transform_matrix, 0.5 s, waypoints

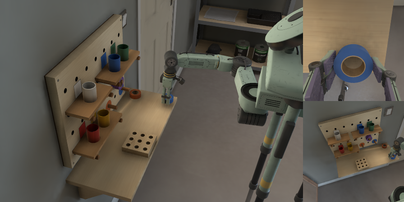R 663 -257 36, 2 0 -100, 0 -100 0, 64. Base. Camera 311 1156 1100, 24 -76 -60, -95 -31 2
matrix: 1.000 -0.003 0.022 0.663 -0.003 -1.000 -0.001 -0.257 0.022 0.001 -1.000 0.036; gripper: 0.064
base: 0.000 0.000 0.000

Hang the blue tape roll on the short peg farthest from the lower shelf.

matrix: 0.811 0.001 0.585 0.714 0.004 -1.000 -0.004 -0.201 0.585 0.006 -0.811 0.091; gripper: 0.054
